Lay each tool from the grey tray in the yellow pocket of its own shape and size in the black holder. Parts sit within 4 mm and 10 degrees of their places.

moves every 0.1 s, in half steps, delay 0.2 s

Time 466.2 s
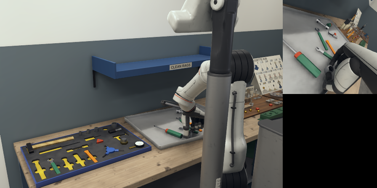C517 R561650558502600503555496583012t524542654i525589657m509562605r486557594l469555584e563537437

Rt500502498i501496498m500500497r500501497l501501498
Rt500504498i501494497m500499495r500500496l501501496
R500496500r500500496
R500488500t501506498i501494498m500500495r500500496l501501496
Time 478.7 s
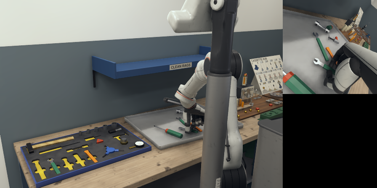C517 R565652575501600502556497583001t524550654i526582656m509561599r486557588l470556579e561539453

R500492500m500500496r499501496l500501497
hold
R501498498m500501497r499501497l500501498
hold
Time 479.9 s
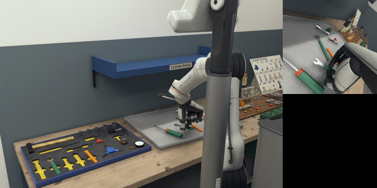C517 R556645569502600503559497581001t524550654i526582656m509564589r486560580l469559573e561538447

R405494444499508502500
R404496442497506501500
R406496442496506503500
R405496444496508503500
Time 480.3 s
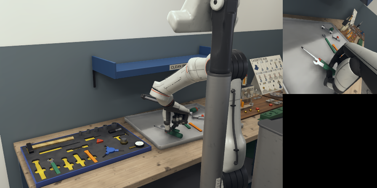C517 R538643559502600504563495577001t524550654i526582656m509564589r486560580l469559573e560537442

R405496444496508503500
R405496444499508502500
R403496443499508502500
R403498443496508503500
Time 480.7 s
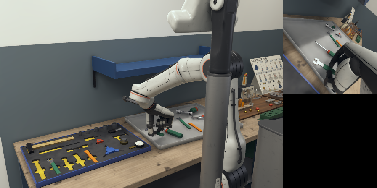C517 R517642546502600504568496574001t524550654i526582656m509564589r486560580l469559573e557537442

R403498443496508503500
R406498442496506503500
R404498442496506503500
R407500445496508503500
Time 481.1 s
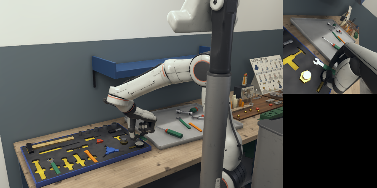C517 R494641532502600505573495568001t524550654i526582656m509564589r486560580l469559573e549539445

R405502444499508502500
R403502443499508502500
R405500444496508503500
R405502444496508503500
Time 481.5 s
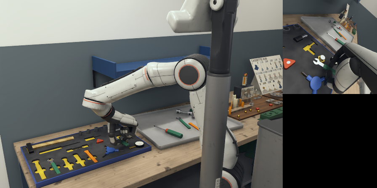C517 R473641520503600505577495564001t524550654i526582656m509564589r486560580l469559573e538542448

R407504445499506502500
R403504443499506502500
R405504444498508504500
R407506445498508504500
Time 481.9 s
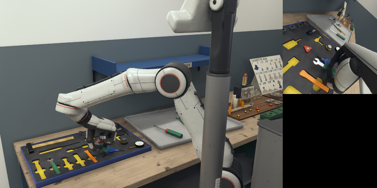C517 R452641508503600504580495559001t524550654i526582656m509564589r486560580l469559573e523548449

R407510445499508502500
R412514448499506502500
R432518458499504502500
R450518470498504504500
